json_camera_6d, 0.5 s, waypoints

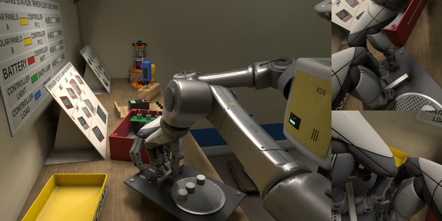R -36 152 652, 0 100 1, -99 0 -16, 43, tips 14 21 135, 25 80 135, 7 80 135, -11 81 132. L 12 157 608, 18 94 29, 70 8 -71, 7, tips 17 -40 133, 24 -63 135, 7 -62 135, -11 -47 60. Base. Camera 1271, 2 -93 -36
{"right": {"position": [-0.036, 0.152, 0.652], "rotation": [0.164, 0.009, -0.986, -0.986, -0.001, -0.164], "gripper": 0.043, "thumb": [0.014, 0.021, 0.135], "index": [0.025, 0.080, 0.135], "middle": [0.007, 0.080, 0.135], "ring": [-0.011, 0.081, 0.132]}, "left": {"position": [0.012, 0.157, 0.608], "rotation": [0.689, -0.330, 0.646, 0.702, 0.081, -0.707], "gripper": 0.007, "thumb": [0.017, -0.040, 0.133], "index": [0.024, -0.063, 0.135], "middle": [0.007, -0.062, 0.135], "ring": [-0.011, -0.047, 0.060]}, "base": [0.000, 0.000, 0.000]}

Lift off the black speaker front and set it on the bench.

{"right": {"position": [-0.036, 0.155, 0.656], "rotation": [0.145, 0.020, -0.989, -0.989, -0.004, -0.145], "gripper": 0.042, "thumb": [0.014, 0.020, 0.134], "index": [0.025, 0.080, 0.136], "middle": [0.006, 0.079, 0.135], "ring": [-0.011, 0.082, 0.132]}, "left": {"position": [0.010, 0.155, 0.609], "rotation": [0.702, -0.336, 0.628, 0.687, 0.087, -0.722], "gripper": 0.000, "thumb": [0.009, -0.073, 0.117], "index": [0.022, -0.045, 0.127], "middle": [0.006, -0.048, 0.128], "ring": [-0.011, -0.046, 0.060]}, "base": [0.000, 0.000, 0.000]}
